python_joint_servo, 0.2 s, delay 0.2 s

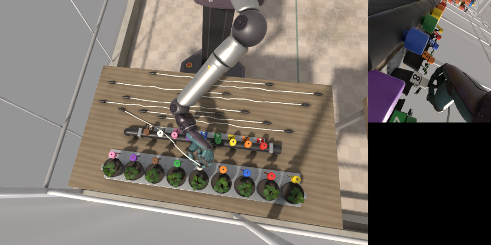R joints -16 93 -47 69 -15 -79 -29, 782 -3 117, 97 -8 -22, 10 99 8, 0, tips 13 39 105, 18 59 109, 6 45 63, -10 43 56, -22 42 51. Torso joints 798. Base. Camera 867 10 909, -30 -11 -95, -14 99 -7
arm.servo_j([-0.282, 1.620, -0.825, 1.205, -0.254, -1.370, -0.498])
arm.gripper.move(0.000)
arm.move_thumb(0.013, 0.039, 0.105)
arm.move_index(0.018, 0.059, 0.109)
arm.move_middle(0.006, 0.045, 0.063)
arm.move_ring(-0.010, 0.043, 0.056)
arm.move_little(-0.022, 0.042, 0.051)
torso.move(0.798)
base.move(0.000, 0.000, 0.000)

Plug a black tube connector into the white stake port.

arm.servo_j([-0.288, 1.605, -0.832, 1.222, -0.269, -1.369, -0.493])
arm.move_thumb(0.022, 0.066, 0.083)
arm.move_index(0.027, 0.027, 0.082)
arm.move_middle(0.006, 0.045, 0.062)
arm.move_little(-0.021, 0.042, 0.051)
